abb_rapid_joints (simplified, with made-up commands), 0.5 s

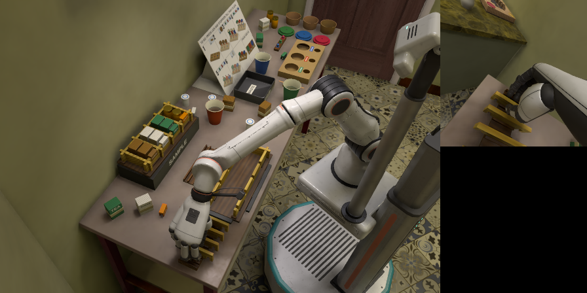R joints -72 33 86 28 47 -82, 175 685 54, 0 0 -100, -42 91 0, 18, tips 21 47 176, 34 86 177, 9 86 178, -14 57 94, -30 55 85. Torso joints 461. Base. Camera -296 1007 1188, 50 -44 -75, -64 -77 1
MoveAbsJ [-71.5,32.5,85.9,27.6,46.9,-81.8], v10, fine, tool0;
g_MoveTo 17.7;
Set_thumb [21.4,47.1,176.1];
Set_index [33.9,86.0,177.5];
Set_middle [8.9,86.2,177.6];
Set_ring [-14.1,56.6,93.8];
Set_little [-30.1,55.4,84.6];
Set_torso [460.5];
Set_base [0.0,0.0,0.0];

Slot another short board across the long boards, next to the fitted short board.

MoveAbsJ [-71.5,32.6,86.2,28.1,46.4,-82.1], v10, fine, tool0;
g_MoveTo 12.9;
Set_thumb [21.4,50.1,176.1];
Set_index [33.9,83.0,177.5];
Set_middle [8.9,82.2,177.6];
Set_ring [-14.2,56.8,93.5];
Set_little [-30.1,55.8,84.0];
Set_base [0.1,-0.1,0.0];
